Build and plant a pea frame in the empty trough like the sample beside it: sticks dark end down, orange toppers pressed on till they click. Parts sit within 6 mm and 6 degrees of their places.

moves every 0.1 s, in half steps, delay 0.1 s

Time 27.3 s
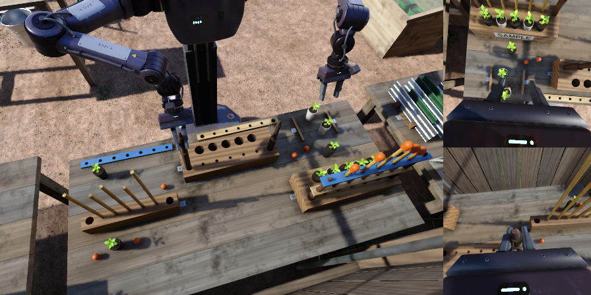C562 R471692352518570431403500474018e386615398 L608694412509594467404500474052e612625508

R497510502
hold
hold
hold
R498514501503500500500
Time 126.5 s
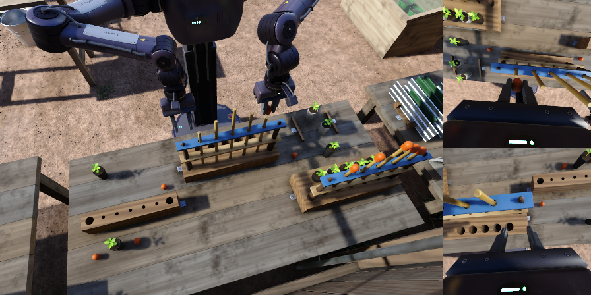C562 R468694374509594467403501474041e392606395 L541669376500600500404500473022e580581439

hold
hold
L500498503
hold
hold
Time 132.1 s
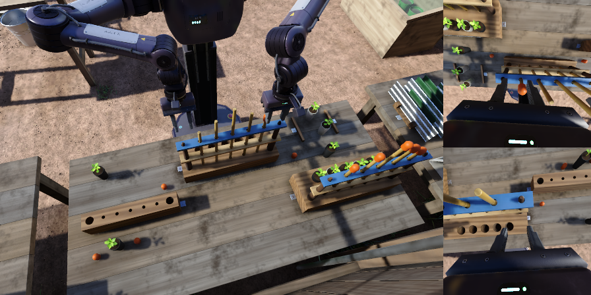C562 R468694374509594467403501474041e392606395 L551675367500600500402501480042e578585434

L586580464500518500500e519576470
L579592481498520501500e526580478
L573598496497520500500e523574484
L566602510499520498500e529580495
L556606520499520498500e531586501
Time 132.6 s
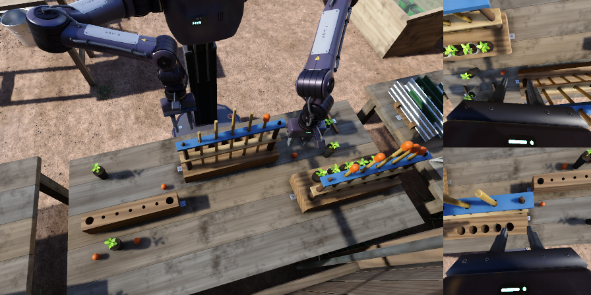C562 R469694374509594467403501474041e392606395 L573699360500600500400500498042e585605430

L549610530500520500500
L538610539498520501500e524564512
L530608548497520500500e525564519
L522606554499518498500
L516598553500514500500
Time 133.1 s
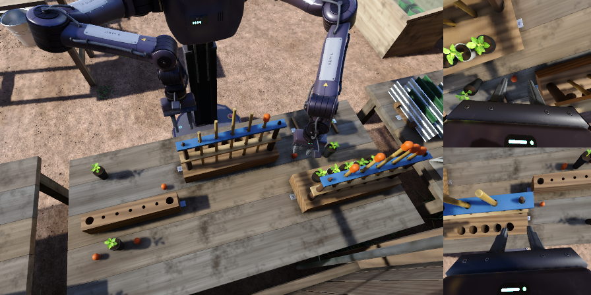C562 R469694374509594467403501474041e392606395 L584730370500600500401500517042e593623434

L511586550500512500500
L507562535500508500500
L500538520498506501500
L499516508
hold
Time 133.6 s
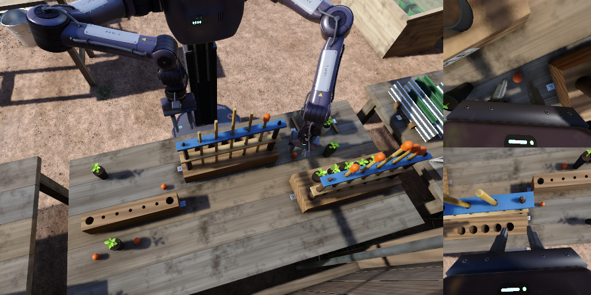C562 R469694374509594467403501474041e392606395 L587749379500600500403500526042e594630437

L498498501
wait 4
L498498501
hold
hold
L498508501
L497520502
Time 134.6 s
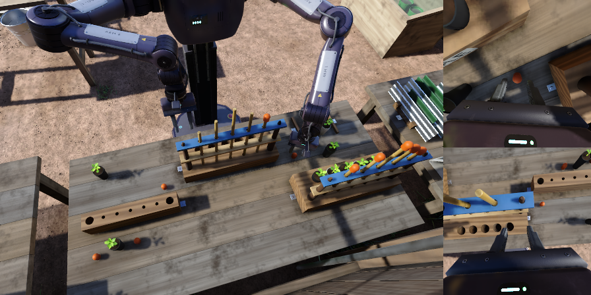C562 R469694374509594467403501474041e392606395 L587750379500600500403500526042e594631436

L497532502e488536497
L500536503
L501530504
L500518500
L498508501
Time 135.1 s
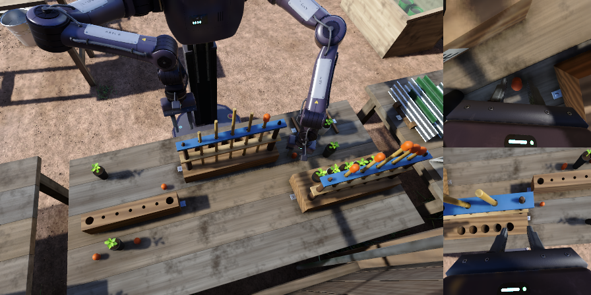C562 R469694374509594467403501474041e392606395 L586758379500600500403500526042e591638435

hold
hold
L501498502500500500460
L501498502500500500460
L500498503500500500460
hold
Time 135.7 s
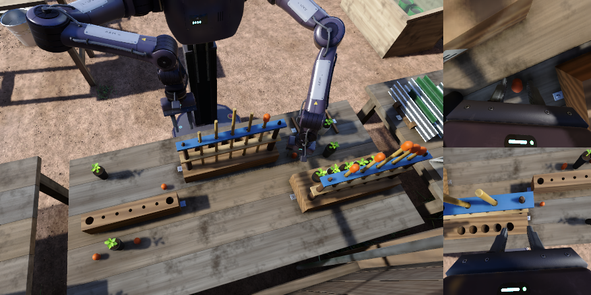C562 R469694374509594467403501474041e392606395 L586758379500600500403500526038e591638435

L498498501499500498469
hold
hold
hold
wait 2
L500478503
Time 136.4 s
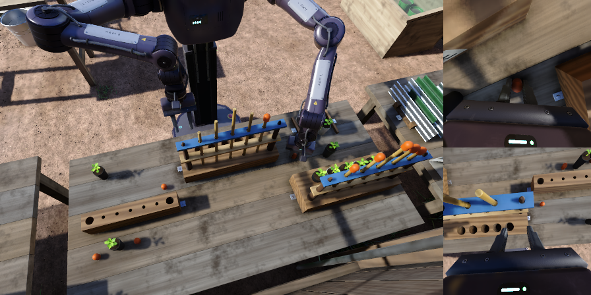C562 R469694374509594467403501474041e392606395 L586758379500600500403500526022e591638435

L500454503500498500500
L498420501500494500500
L496392501501490502500
L492378499501488502500
L487378500502488499500
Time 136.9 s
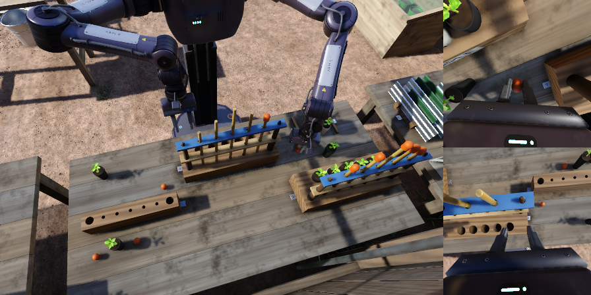C562 R469694374509594467403501474041e392606395 L586735378500600499402500520022e599625441

L479376499502486499500
L473378498500486500500
L466382499501484502500e497448502
L459384499503484500500e485434494
L449384496502484499500e474422490
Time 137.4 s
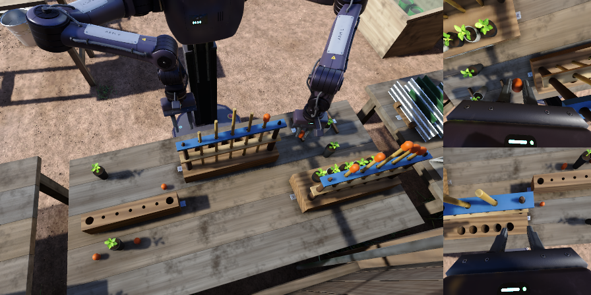C562 R469694374509594467403500474041e392606395 L578702377500600500400500506022e600609444

L445388497500484500500e467418490
L439392497500484500500e460418491
L435394498500484500500e453422488
L428400498501484502500e445424487
L422404497501484502500e436424489
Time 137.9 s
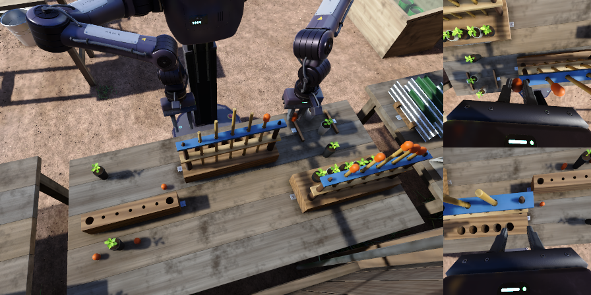C562 R469694374509594467403501474041e392606395 L561673376500600500401500490022e590586443

L415410495500486500500e430434488
L409420494500486500500e426444486
L401436493500486500500e424456480
L398456493500488500500e423468479
L415490495500492500500e442490474
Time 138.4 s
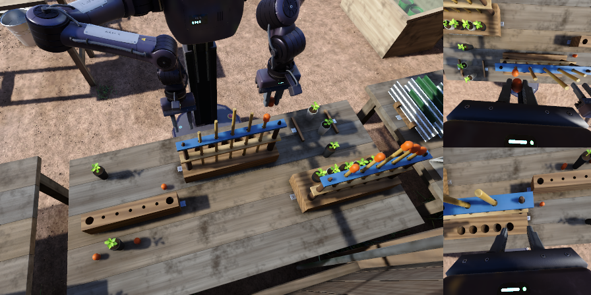C562 R469694374509594467403501474041e393606395 L535653374501600500403501477022e570571440

L442518497498494501500e468510472
L472528499
L494522502
L502512503501500502500
hold
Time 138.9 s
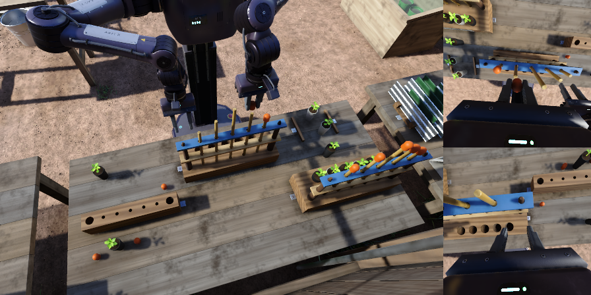C562 R469694374509594467403501474041e393606395 L527658372500600500403500474022e567574436

hold
hold
hold
hold
L505500504
hold
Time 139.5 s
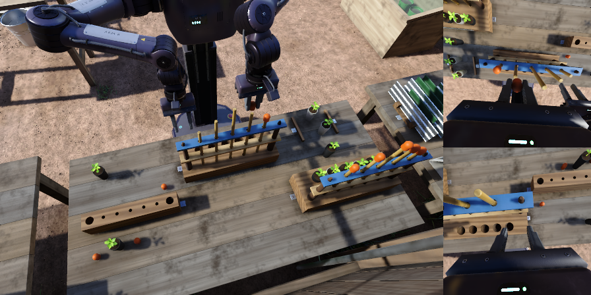C562 R469694374509594467403501474041e392606395 L526658372500600500403500474022e567574436

hold
hold
hold
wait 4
L504512505
L506526505498500501500
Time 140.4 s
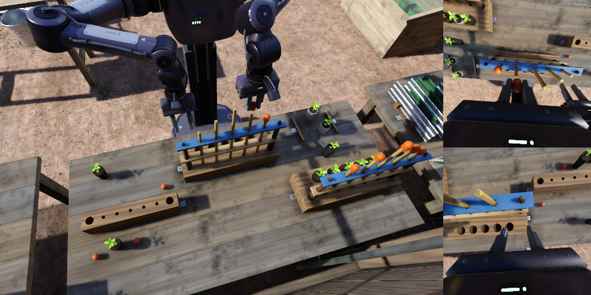C562 R468694374509594467403501474041e392606395 L527660373500600500403500474022e567574436

L505530504
L502528503
L501522504
L501514504
L502506503
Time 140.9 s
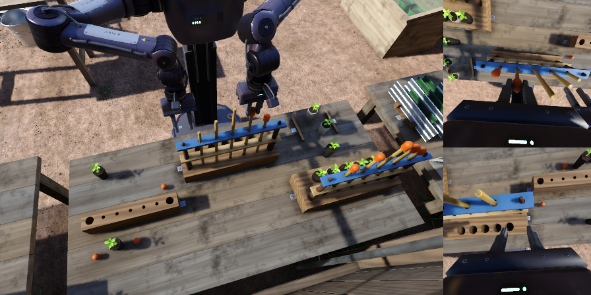C562 R469694374509594467403501474041e392606395 L528667373500600500403500474022e569577434

hold
hold
L500498503
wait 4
L500498503
hold
hold
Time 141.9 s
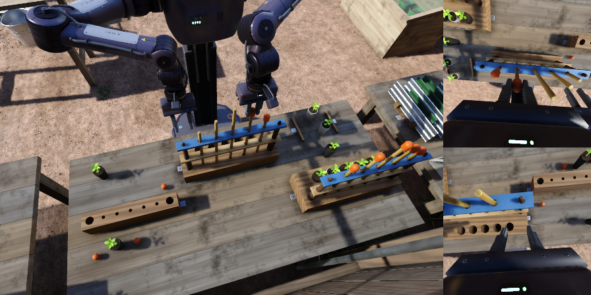C562 R469694374509594467403501474041e392606395 L527667373500600500403500474022e569578434

hold
L501508504
L501518504
L502522503
L502522503
L502524503
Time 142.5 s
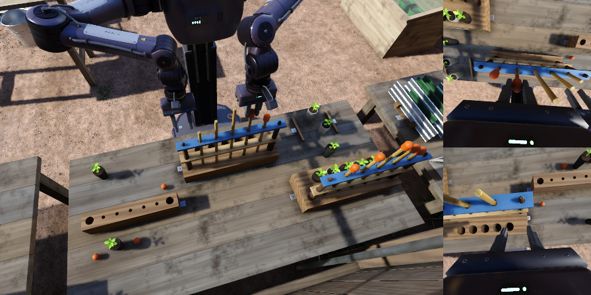C562 R468694374510594467403501474041e392606395 L527668373500600499403499474022e570579433

L502524503502500499500
L504522502
hold
hold
L502510506
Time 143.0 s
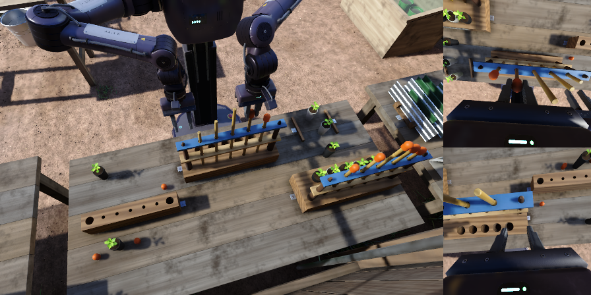C562 R468694374509594467403501474041e393606395 L527669372500600499404500474022e569579433

L498502507502500499514
L498500504
L499498506
hold
hold
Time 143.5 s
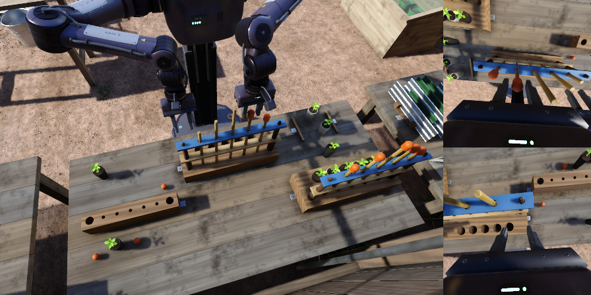C562 R469694374509594467403501474041e392606395 L526669373501600500404500474036e569578433

hold
hold
hold
hold
hold
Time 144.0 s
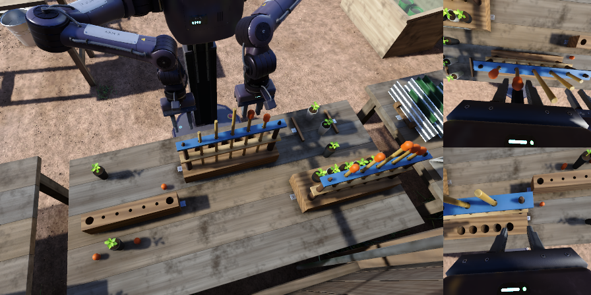C562 R469694374509594467403501474041e392606395 L527669373501600500404500474036e569578433

L502500503
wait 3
R492516496501500502500e497506500 L501478502
R477536490504500502500e486514505 L505458504498500501528
R453562491508500501500e465532517 L527448515
R433582492512500503500e457542523 L552448528496500498500
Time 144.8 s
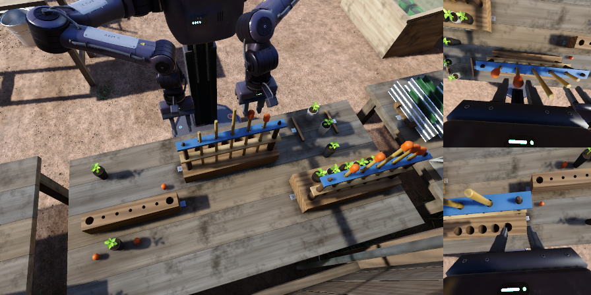C562 R465700372509595469403500474041e388610397 L528663373500600499403500474036e570575437

R424588480515500503500e463538521 L582462540493500498500e554478559
R427586465516500505500 L606484549492500499500e572492570
R438582447518500507500 L616502552492500499500e579508575
R450580430518498507500 L616516552490500497500e575520574
R466576417518498504500 L614526548489500496500e570528574
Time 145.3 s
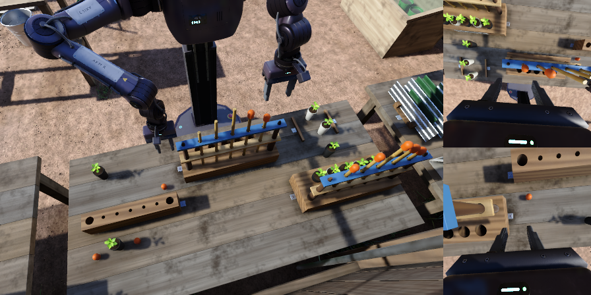C562 R446724361504599485403500474041e386618398 L553657385502600492404499474064e590574458

R479572415515500503500 L608534548489500496500e566538575
R491574423514502505500 L606540549489500496500e566556575
R500574442511502504500 L604544549489500496500e566576575
R504558469507500502500 L602550547489500496500e559590576
R503538490 L601554545489500496500e549604576
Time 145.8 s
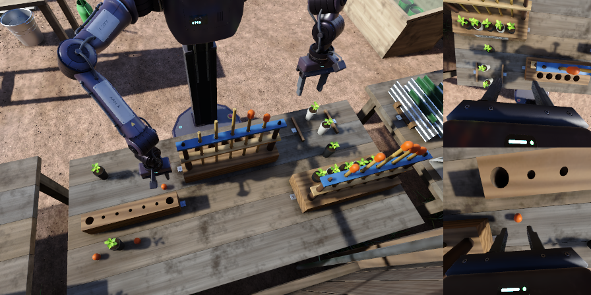C562 R442745342500600500403500474041e406629387 L583668397505598481403500474064e609593481

R499516498 L597558546490500497500e539618579
L596560545490498497500e522618574
L598560545489498496500
R498500501 L598558545491500495500
Re506502498 L590552541492500496500e487550561
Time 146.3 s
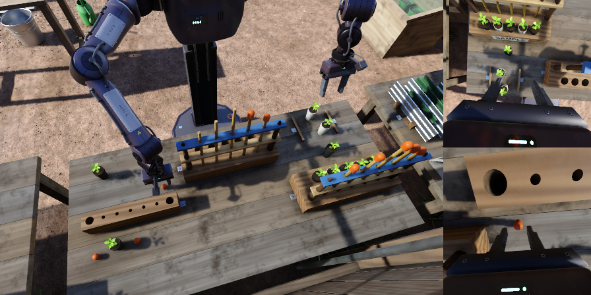C562 R443749341500600500404500474041e407631387 L610685410507595471403500474064e613623504

L582544537493498498500e487526548
L560528529496498498500
L533512517496500498500
L513504507
hold
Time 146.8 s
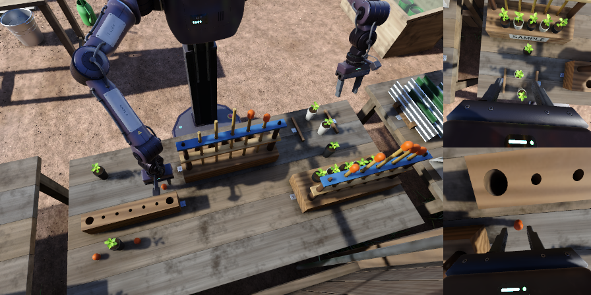C562 R443749341500600500404500474041e407631387 L628694417509594467404500474064e610628513

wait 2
R498498501
hold
L496496501
L493496501
hold
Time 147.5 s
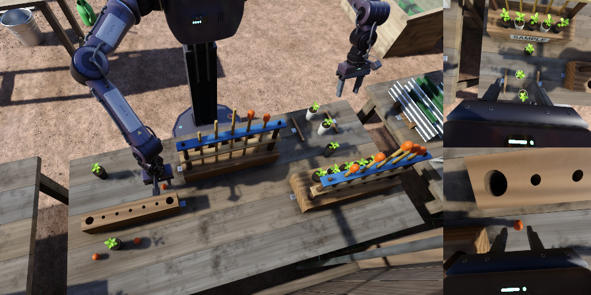C562 R443749341500600500404500474041e407631387 L627694417509594467404500473064e610628513

hold
R496510501
R496520501
R496532501
R496538501
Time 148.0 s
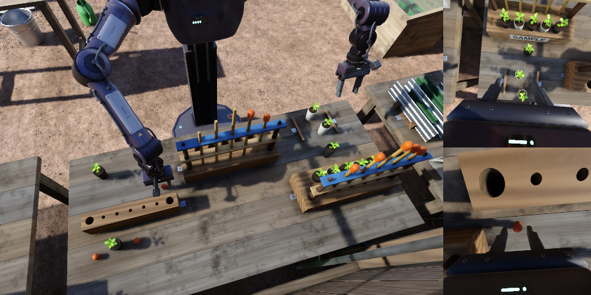C562 R442753340500600500403500474041e409634387 L627694417509594467404500474064e610628513

R498532501
R498520501500500500500
hold
R497502502
R497500502500500500460
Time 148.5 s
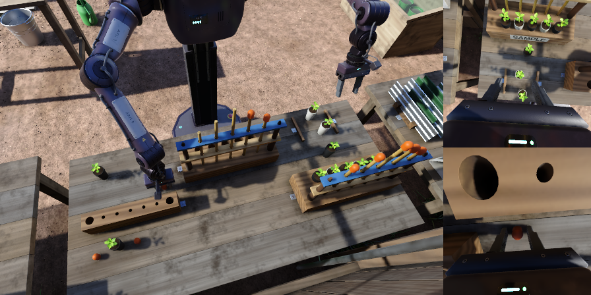C562 R442758341500600500404500474041e411637387 L627694417509594467404500474064e610628513

hold
R498498501
hold
hold
hold
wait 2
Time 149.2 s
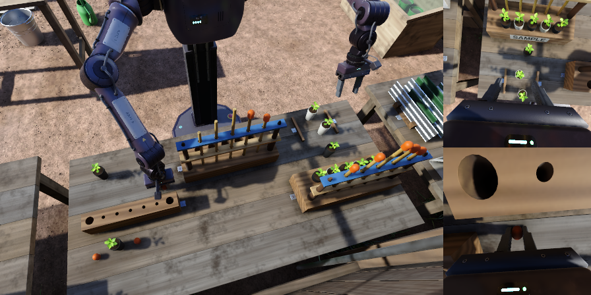C562 R442758341500600500404500474022e411637387 L627694417509594467404500474064e610628513

R498478501
R498450501
R498416501 L497496502
R501390504
R505378506
